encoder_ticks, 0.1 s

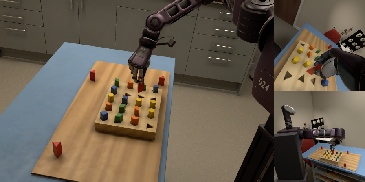R joints 81 112 -113 111 122 -37 -70, 262 -413 136, 0 0 -100, 75 66 0, 8, tips 12 28 104, 20 47 105, 5 49 105, -8 35 47, -18 35 43. Torso joints 775. Base. Camera 607 353 675, -33 -75 -58, -93 35 8
2965,3328,766,3312,3441,1624,1254,8,12,28,104,20,47,105,5,49,105,-8,35,47,-18,35,43,775,0,0,2048

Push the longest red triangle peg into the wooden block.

3007,3320,689,3251,3503,1598,1116,0,13,38,101,18,41,103,5,44,103,-8,35,47,-18,35,43,775,0,0,2048
